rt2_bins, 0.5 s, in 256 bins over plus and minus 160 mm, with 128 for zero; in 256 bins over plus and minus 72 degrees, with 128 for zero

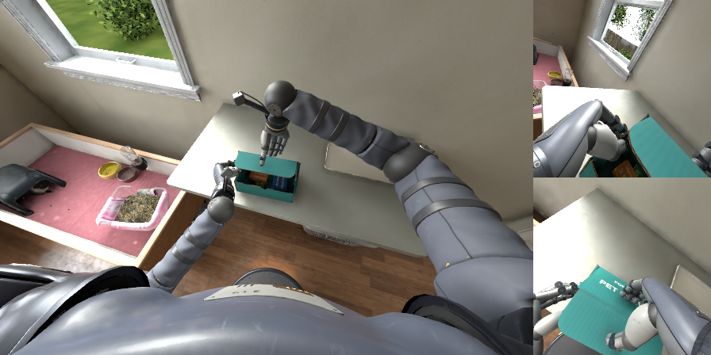R 501 42 1033, -41 19 -89, 89 -14 -43, 69, tips 15 5 125, 21 89 125, 4 89 125, -12 89 122, -27 88 109. L 513 144 966, 79 -45 -42, -50 -87 0, 0, tips 16 -35 124, 21 -51 126, 5 -50 124, -12 -46 121, -27 -48 110. Base. Head 5 56. Camera 121 6 1482, 55 5 -83, 8 -100 0

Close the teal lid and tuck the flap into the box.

0 128 128 128 128 128 128 72 128 128 128 128 128 128 128 128 128 128 128 128 128 128 128 104 134 130 128 128 120 169 127 143 129 128 108 127 128 112 129 127 109 129 128 109 128 128 128 128 128 128
